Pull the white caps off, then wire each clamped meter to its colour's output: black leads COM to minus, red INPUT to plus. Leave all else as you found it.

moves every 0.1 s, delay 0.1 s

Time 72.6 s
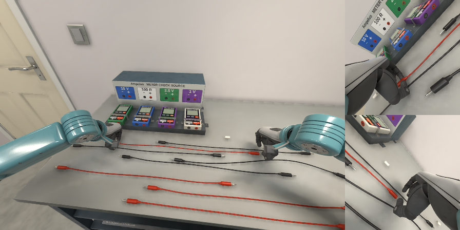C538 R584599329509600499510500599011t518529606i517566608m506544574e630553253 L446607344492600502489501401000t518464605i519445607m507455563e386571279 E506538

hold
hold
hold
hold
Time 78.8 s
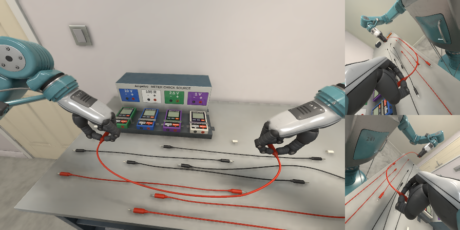C538 R561566302500600500401500511000t518536605i519556608m507545563e630545255 L459566313499600501401499511000t518464605i519444608m507455563e387558287 E506538

B535546500
B533544500
B529539500
B522530500
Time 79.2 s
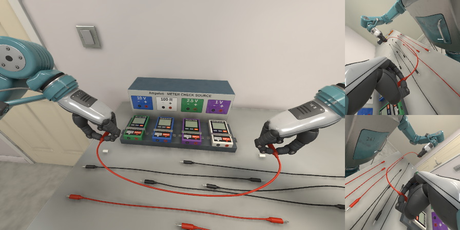C538 R561566302501600500401501512000t518536605i519556608m507545563e630544254 L459566313499600500401499511000t518464605i519444608m507455563e388558286 E506538

B514518500
hold
hold
hold
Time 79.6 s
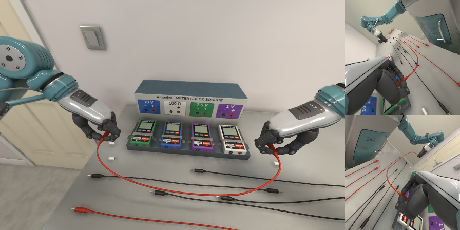C538 R561566302500600500401500512000t518536605i519556608m507545563e630545255 L459566313499600500401499511000t518464605i519444608m507455563e387558287 E506538

hold
hold
hold
hold
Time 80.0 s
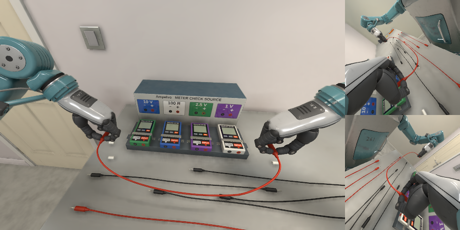C538 R561566302500600500401500512000t518536605i519556608m507545563e630545254 L459566313499600500401499511000t518464605i519444608m507455563e387558287 E506538

hold
hold
hold
hold
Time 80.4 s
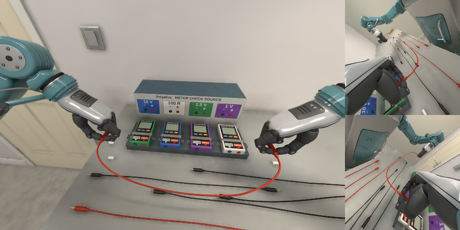C538 R561566302500600500401500512000t518536605i519556608m507545563e630545254 L459566313499600500401499511000t518464605i519444608m507455563e387558287 E506538

R498501503 L501502500
R485507518 L508513502
R471514534500499500500 L516524505
R464517543500498500500 L519530507
R465516545 L519530506501499499500
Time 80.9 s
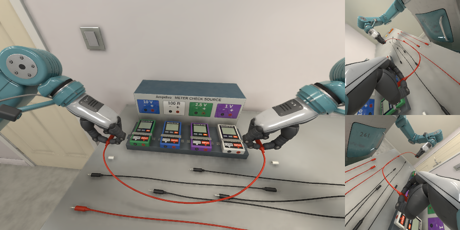C538 R553570311500600499401500511000t518536605i519556608m507545563e622547268 L463573315499600500401499511000t518464605i519444608m507455563e390562288 E506538

R468515546 L518529505
R471514548501499500500e464502534 L516527505
R475513550e463500531 L514526506
R479512550e462499527 L513524507
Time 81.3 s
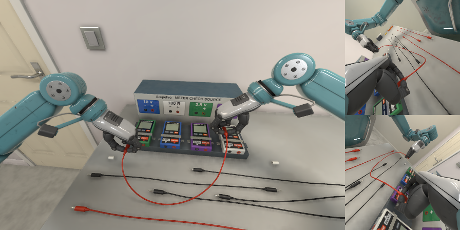C538 R540576331500600499400500509000t518536605i519556608m507545563e607549283 L471585317500600501400500510000t518464605i519444608m507455563e393568289 E506538

R484513544 L510522508
R489512537 L508520508
R494513527 L505518508
R498512518 L503515507
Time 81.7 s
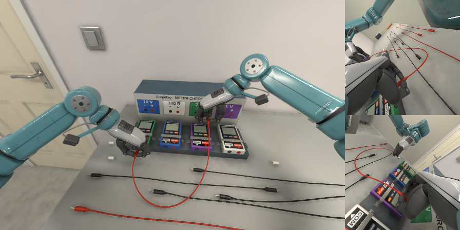C538 R534582348500600499400500509000t518536605i519556608m507545563e593549291 L475594320500600501400500510000t518464605i519444608m507455563e396572289 E506538

R500510510 L502510506
R500506505 L501506504
hold
R500501501501500500500
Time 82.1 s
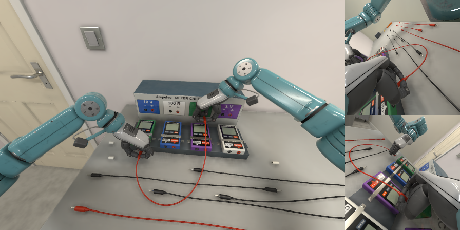C538 R534585352500600500400500509000t518536605i519556608m507545563e590550292 L475598322500600501400500510000t518464605i519444608m507455563e397574289 E506538

hold
hold
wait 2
R500499499
hold
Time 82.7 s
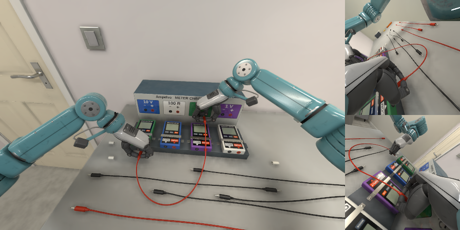C538 R534585353500600501400500509000t518536605i519556608m507545563e591550292 L475598322500600501400500510000t518464605i519444608m507455563e397574289 E506538

hold
hold
R500500501 L500500501
R500500504499501501500 L500500503
R500500505 L500500504
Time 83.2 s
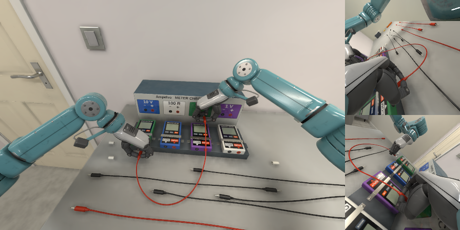C538 R534585353500600500400500509000t518536605i519556608m507545563e590550292 L475598323500600501400500510000t518464605i519444608m507455563e397574289 E506538

R501500505 L501500504
R501500505 L501500505
R501500505 L500500505
R500500505502500500500 L500500505
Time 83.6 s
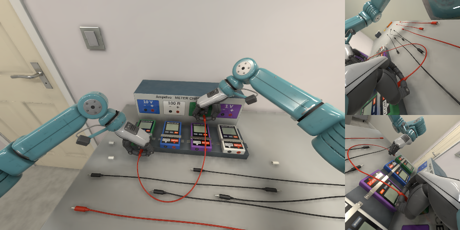C538 R534585355499600500400499510000t518536605i519556608m507545563e588549293 L475598325500600501400500510000t518464605i519444608m507455563e398574290 E506538

R500499504505500499500 L500500505
R501499503505500499500 L501500504
R501500503
hold
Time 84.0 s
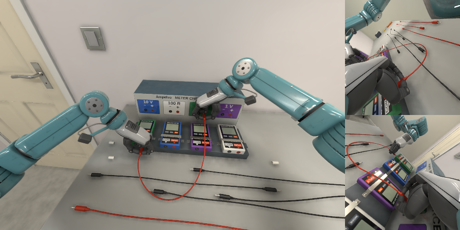C538 R534585357500600505400500509000t519536605i519556608m507545563e589550293 L476598326500600501401500510000t518464605i519444608m507455563e399574291 E506538

hold
hold
R501500505502500500500 L500500505499500500500
R502500508503499500500 L500500509
